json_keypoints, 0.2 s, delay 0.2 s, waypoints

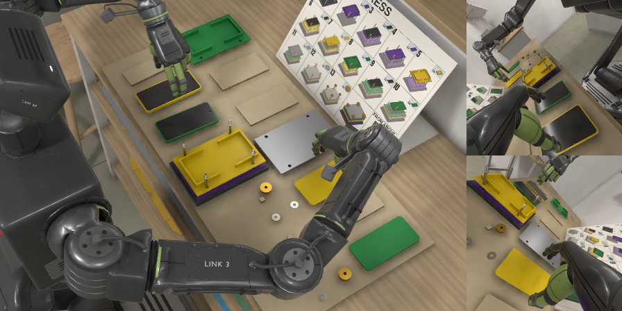R 589 -156 69, 11 1 -99, -2 100 1, 83, tips 15 -2 124, 23 96 125, 7 96 125, -10 41 66, -22 39 60. L 393 243 91, 1 -1 -100, 0 100 -1, 89, tips 15 5 125, 24 -99 126, 7 -99 126, -10 -40 66, -22 -39 59. Base. Camera 3 -709 1191, 30 50 -81, 86 -52 0
{"right": {"points": [575.6, -156.6, 187.8, 589.7, -207.3, 68.3, 587.5, -104.2, 68.8], "thumb": [15.0, -2.5, 124.4], "index": [23.4, 95.6, 125.3], "middle": [6.6, 95.7, 125.0], "ring": [-9.9, 40.6, 65.6], "little": [-21.6, 39.2, 59.6]}, "left": {"points": [391.9, 244.3, 211.2, 393.5, 297.7, 90.7, 393.5, 188.4, 91.8], "thumb": [15.5, 5.3, 124.9], "index": [23.6, -99.0, 125.6], "middle": [6.9, -99.1, 125.8], "ring": [-9.7, -40.3, 65.9], "little": [-21.5, -39.2, 59.2]}, "base": [0.0, 0.0, 0.000]}

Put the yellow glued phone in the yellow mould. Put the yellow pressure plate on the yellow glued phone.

{"right": {"points": [576.1, -156.4, 188.6, 589.9, -207.8, 69.1, 587.9, -103.6, 69.5], "thumb": [14.9, -2.5, 124.3], "middle": [6.7, 95.5, 125.0], "ring": [-9.9, 40.6, 65.3], "little": [-21.3, 38.9, 59.3]}, "left": {"points": [396.6, 267.1, 192.7, 398.0, 321.4, 72.6, 398.1, 212.1, 72.9], "thumb": [15.6, 4.7, 124.9], "middle": [6.9, -98.4, 125.8], "ring": [-9.8, -40.4, 66.1], "little": [-21.0, -39.6, 58.1]}, "base": [-0.2, 0.0, 0.000]}
